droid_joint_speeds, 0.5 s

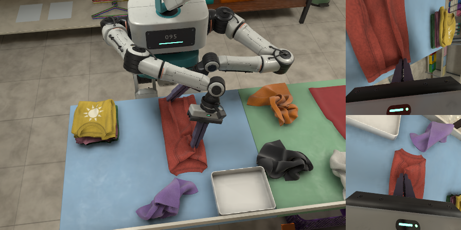R joints 106 -14 -109 61 -90 91 -111, 542 44 33, 34 -32 -88, 0 -94 34, 3. L joints 77 43 -79 137 -97 58 -87, 291 -23 24, 0 -64 -77, 0 -77 64, 3. Torso joints 209. Base. Camera 1194 -113 1115, -60 7 -80, 12 99 -1

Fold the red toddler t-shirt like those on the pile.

[0.02, 0.10, 0.05, 0.11, 0.01, -0.08, 0.05, 0.86, 0.06, -0.04, 0.01, -0.01, 0.05, 0.08, 0.04, 0.86, 0.000, 0.000, 0.000, 0.000]
